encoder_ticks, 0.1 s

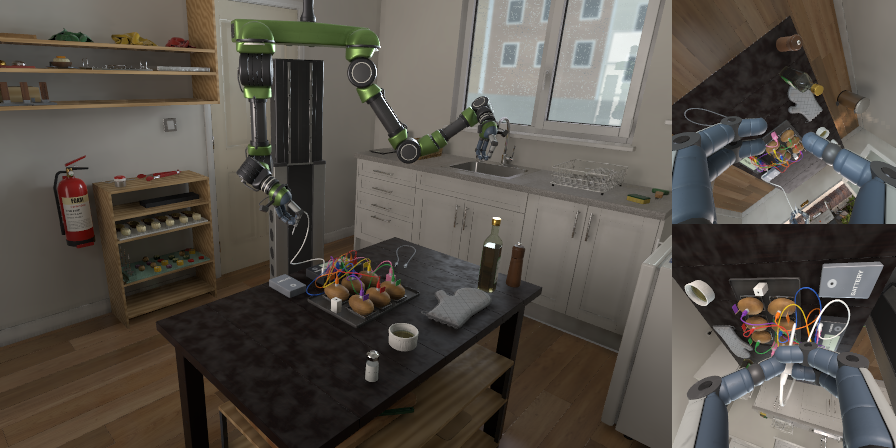R joints 19 -12 117 53 -73 146, 452 -182 1055, 11 49 -87, -90 -33 -30, 0, tips 0 -7 129, 12 1 127, -12 13 131. L joints 62 28 101 63 -103 134, 450 602 1238, 30 -20 -93, 90 -27 34, 34, tips 0 27 129, 12 -25 131, -12 -25 131. Torso joints 808. Base. Camera 1840 -630 1549, -87 37 -32, 39 92 2
2259,1911,3382,2655,1221,3706,0,0,-7,129,12,1,127,-12,13,131,2750,2371,3192,2760,871,3569,34,0,27,129,12,-25,131,-12,-25,131,808,0,0,2048

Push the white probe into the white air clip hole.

2193,1966,3360,2671,1209,3854,0,0,0,125,12,-2,125,-12,-4,119,2750,2371,3191,2760,872,3569,35,0,26,129,12,-24,130,-12,-25,131,808,0,0,2048
